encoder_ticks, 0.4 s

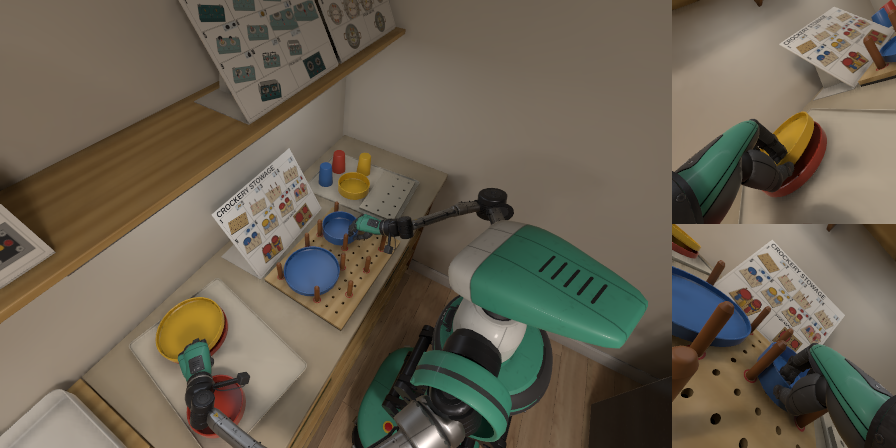R joints 60 73 -69 128 16 -49 66, 529 -205 936, 43 2 -90, 88 20 42, 0, tips 18 41 123, 21 57 125, 8 51 125, -12 50 121, -27 57 109. L joints 70 65 -69 64 -40 35 111, 658 416 941, 43 -23 -87, -75 44 -49, 0, tips 17 -41 123, 17 -56 125, 4 -52 124, -13 -52 122, -27 -51 109. Torso joints 247. Base. Camera 190 495 1895, 34 -56 -75, -83 -55 4
2728,2876,1267,3507,2231,1492,2801,0,18,41,123,21,57,125,8,51,125,-12,50,121,-27,57,109,2849,2792,1264,2777,1596,2447,3317,0,17,-41,123,17,-56,125,4,-52,124,-13,-52,122,-27,-51,109,247,0,0,2048

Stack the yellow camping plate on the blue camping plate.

2726,2877,1267,3508,2227,1493,2804,0,15,71,106,20,40,117,5,39,119,-12,46,119,-27,58,108,2854,2799,1263,2788,1594,2439,3328,0,20,-72,106,19,-35,115,5,-43,119,-11,-45,119,-27,-51,108,247,0,0,2048
